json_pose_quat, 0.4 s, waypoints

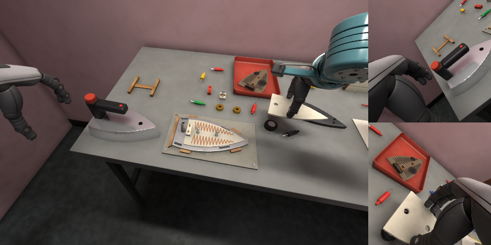R 503 -317 888, -3 -5 -100, 84 -54 0, 55, tips 15 11 125, 24 81 125, 6 81 126. L 480 245 937, 0 0 -100, -96 29 0, 84, tips 15 3 124, 24 -96 125, 7 -97 125. Base. Camera 214 -8 1202, 63 -7 -77, -10 -99 0
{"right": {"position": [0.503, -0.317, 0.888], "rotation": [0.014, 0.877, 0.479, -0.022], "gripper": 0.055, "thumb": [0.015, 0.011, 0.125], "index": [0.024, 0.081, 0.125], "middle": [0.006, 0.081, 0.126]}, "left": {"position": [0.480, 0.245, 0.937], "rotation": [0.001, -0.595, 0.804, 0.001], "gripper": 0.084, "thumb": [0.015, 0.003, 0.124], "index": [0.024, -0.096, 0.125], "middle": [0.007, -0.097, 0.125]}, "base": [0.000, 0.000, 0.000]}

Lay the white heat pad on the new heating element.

{"right": {"position": [0.483, -0.154, 0.902], "rotation": [0.002, 0.823, 0.568, -0.006], "gripper": 0.040, "thumb": [0.017, 0.034, 0.121], "index": [0.023, 0.071, 0.124], "middle": [0.006, 0.069, 0.123]}, "left": {"position": [0.480, 0.244, 0.938], "rotation": [0.001, -0.595, 0.804, 0.000]}}
